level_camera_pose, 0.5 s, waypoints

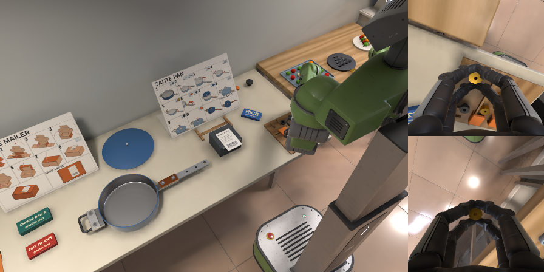R 791 1163 1232, 0 100 -1, -88 0 48, 0, tips 19 -7 146, 18 5 145, -18 4 146, -18 -7 146. L 455 1186 1143, 0 100 0, 76 0 -65, 0, tips 19 3 146, 18 -3 146, -18 -4 146, -18 2 146. Base. Camera 2041, -3 77 64, 100 3 0
R698791558500600499412500548000t500500500i500500500m500500500r500500500 L614797536500600500576500435000t500500500i500500500m500500500r500500500 B500500500

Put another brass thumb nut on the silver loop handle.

Rt500509495i500486492m500484492r500515492 L614791536500600500576500436000t500497498i500505498m500504498r500496498
